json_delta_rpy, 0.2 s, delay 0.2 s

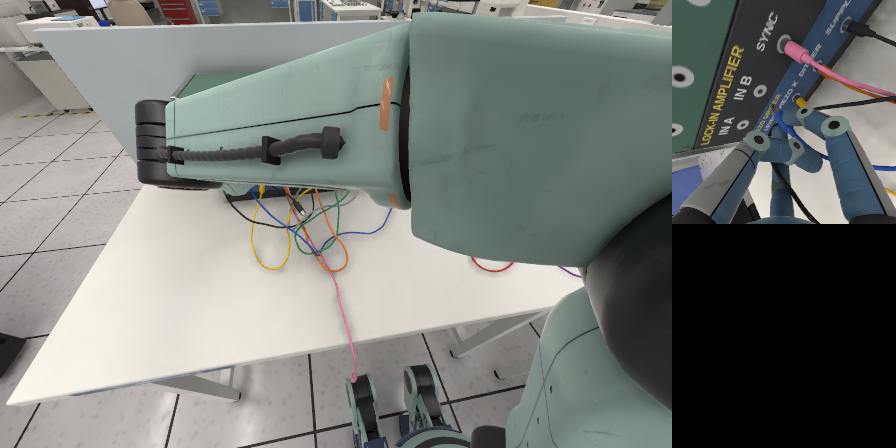R 515 320 991, 76 0 -65, -65 -1 -76, 19, tips 0 29 108, 11 1 145, -12 1 145. Base. Head -9 49. Camera 97 198 1276, 65 -10 -75, -15 -99 0

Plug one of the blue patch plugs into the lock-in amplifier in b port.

{"arm": {"grip": 0.03}}
